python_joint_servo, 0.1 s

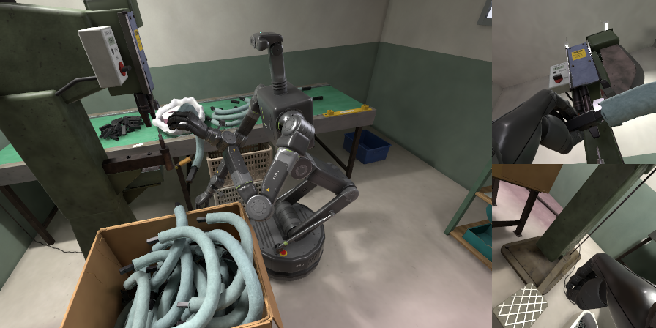R joints 34 19 -69 49 -32 -14 87, 507 -132 407, 17 6 -98, 93 31 18, 0, tips 15 41 124, 21 51 126, 4 49 125, -12 51 122, -27 53 110. L joints 50 31 -47 133 -45 -56 86, 517 79 1122, 94 -34 -5, -13 -23 -97, 15, tips 15 -29 124, 20 -57 125, 5 -60 124, -13 -63 121, -28 -56 110. Torso joints 197. Base. Camera 403 978 1494, -15 -81 -57, -97 22 -7
right.servo_j([0.597, 0.326, -1.213, 0.847, -0.562, -0.238, 1.514])
right.gripper.move(0.000)
right.move_thumb(0.015, 0.041, 0.124)
right.move_index(0.021, 0.051, 0.126)
right.move_middle(0.004, 0.049, 0.125)
right.move_ring(-0.012, 0.051, 0.122)
right.move_little(-0.027, 0.053, 0.110)
left.servo_j([0.869, 0.542, -0.813, 2.319, -0.780, -0.980, 1.497])
left.gripper.move(0.015)
left.move_thumb(0.015, -0.029, 0.124)
left.move_index(0.020, -0.057, 0.125)
left.move_middle(0.005, -0.060, 0.124)
left.move_ring(-0.013, -0.063, 0.121)
left.move_little(-0.028, -0.056, 0.110)
torso.move(0.197)
base.move(0.000, 0.000, 0.000)

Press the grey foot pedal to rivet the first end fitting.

right.servo_j([0.596, 0.324, -1.210, 0.843, -0.566, -0.236, 1.514])
right.move_thumb(0.015, 0.044, 0.123)
right.move_index(0.021, 0.048, 0.125)
right.move_little(-0.027, 0.054, 0.110)
left.servo_j([0.877, 0.546, -0.824, 2.319, -0.780, -0.995, 1.512])
left.gripper.move(0.000)
left.move_thumb(0.026, -0.074, 0.100)
left.move_index(0.020, -0.036, 0.115)
left.move_middle(0.004, -0.046, 0.117)
left.move_ring(-0.012, -0.058, 0.119)
left.move_little(-0.027, -0.057, 0.110)
